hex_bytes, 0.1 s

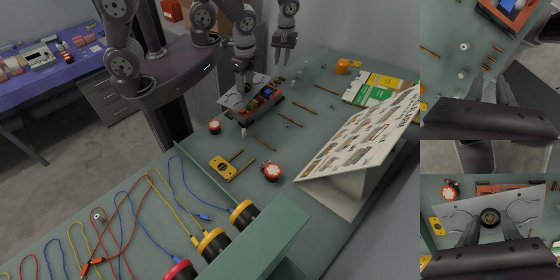R 70 456 645, 0 100 1, 64 -1 77, 46. L 260 517 881, 0 100 0, -89 0 46, 29. Base. Camera 618, -10 75 65, 99 13 0

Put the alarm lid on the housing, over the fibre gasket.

7F78078038008008009F47FB7F7805800800800B07807940788
